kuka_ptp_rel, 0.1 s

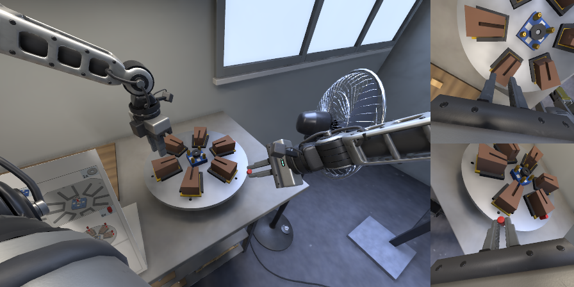R joints 117 3 -145 95 38 20 19, 432 85 988, 0 71 -70, 68 52 52, 12. L joints -18 125 2 121 -68 59 20, 345 355 1027, 0 0 -100, -17 -98 0, 26. Torso joints 470. Base. Head 28 41. Camera 115 40 1352, 67 36 -65, 47 -88 0

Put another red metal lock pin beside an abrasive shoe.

R: PTP_REL {A1 -0.16, A2 0.14, A3 0.51, A4 0.45, A5 0.81, A6 -1.42, A7 10.64}
R: GRIP(0.1)
L: PTP_REL {A1 0.01, A2 0.06, A3 0.09, A4 -0.02, A5 0.09, A6 0.08, A7 0.01}
